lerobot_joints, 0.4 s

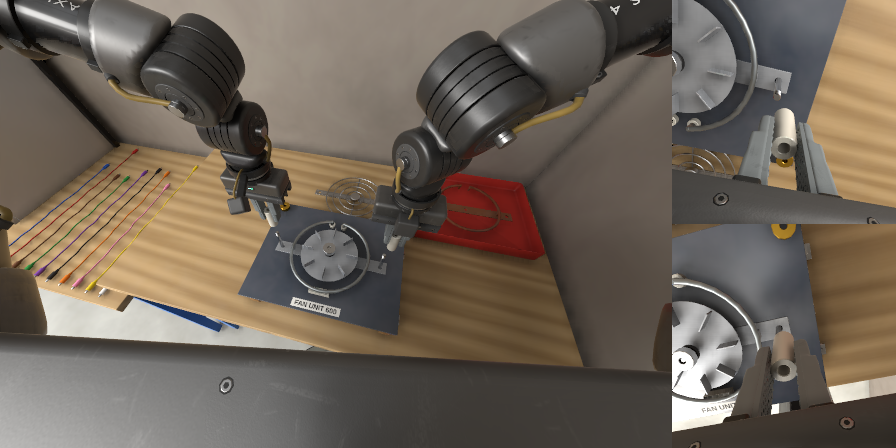R joints 123 14 -109 134 -61 16 40, 364 -104 193, 0 0 -100, -18 -98 0, 19. L joints 121 24 -112 129 -66 16 3, 413 164 191, 1 0 -100, 18 98 0, 19. Torso joints 748. Base. Head 3 55. Camera 122 4 583, 57 3 -82, 5 -100 0
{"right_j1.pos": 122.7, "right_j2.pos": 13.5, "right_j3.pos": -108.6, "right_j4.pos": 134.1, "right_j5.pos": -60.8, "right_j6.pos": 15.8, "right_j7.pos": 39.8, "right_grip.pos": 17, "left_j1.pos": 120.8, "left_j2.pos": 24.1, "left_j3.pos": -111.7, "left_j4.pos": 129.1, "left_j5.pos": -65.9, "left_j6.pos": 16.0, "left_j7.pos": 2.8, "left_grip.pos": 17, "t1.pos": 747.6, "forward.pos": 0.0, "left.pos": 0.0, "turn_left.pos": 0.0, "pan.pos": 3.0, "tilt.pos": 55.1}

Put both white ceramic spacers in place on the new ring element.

{"right_j1.pos": 120.8, "right_j2.pos": 10.4, "right_j3.pos": -108.0, "right_j4.pos": 135.1, "right_j5.pos": -60.2, "right_j6.pos": 13.2, "right_j7.pos": 43.7, "right_grip.pos": 12, "left_j1.pos": 119.3, "left_j2.pos": 22.6, "left_j3.pos": -111.8, "left_j4.pos": 132.1, "left_j5.pos": -64.6, "left_j6.pos": 13.5, "left_j7.pos": 7.0, "left_grip.pos": 12, "t1.pos": 749.0, "forward.pos": 0.0, "left.pos": 0.0, "turn_left.pos": 0.0, "pan.pos": 3.0, "tilt.pos": 55.1}
